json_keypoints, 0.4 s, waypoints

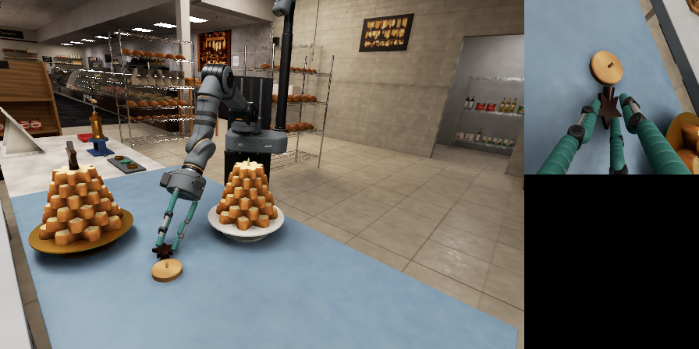R 775 -163 828, 68 -18 -71, 69 -17 70, 37. Camera 1381 80 1249, -94 0 -33, -2 100 6
{"arm": {"points": [693.8, -142.2, 913.8, 755.4, -158.6, 808.2, 795.1, -168.3, 848.4]}}

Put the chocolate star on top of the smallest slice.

{"arm": {"points": [651.0, -164.8, 913.7, 716.0, -164.3, 809.3, 754.5, -163.9, 847.3]}}
